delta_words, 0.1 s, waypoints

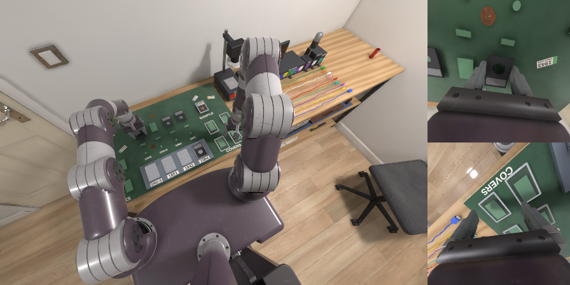R 114 766 434, 0 100 0, -100 0 0, 94. L -408 793 450, 0 100 1, -89 0 -46, 53. Base. Head -27 63. Camera 1647, 0 90 45, 100 0 0

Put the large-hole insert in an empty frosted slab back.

R right 0 tipaway 0 L right 38 up 10 near 37 tipaway 0 close 2 B500500500
